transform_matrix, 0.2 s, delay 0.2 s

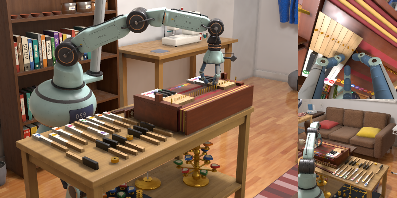R 529 382 124, -3 0 -100, 0 -100 0, 26, tips 0 -16 147, 19 12 146, -21 12 145. Base. Camera 1545 -1123 602, -66 69 -30, 73 69 -1
matrix: 1.000 0.003 -0.027 0.529 0.004 -1.000 0.004 0.382 -0.027 -0.005 -1.000 0.124; gripper: 0.026; thumb: 0.000 -0.016 0.147; index: 0.019 0.012 0.146; middle: -0.021 0.012 0.145
base: 0.000 0.000 0.000

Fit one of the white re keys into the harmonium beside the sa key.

matrix: 1.000 0.004 -0.027 0.513 0.004 -1.000 0.004 0.347 -0.027 -0.004 -1.000 0.150; gripper: 0.028; thumb: 0.000 -0.016 0.148; index: 0.021 0.013 0.146; middle: -0.021 0.012 0.146
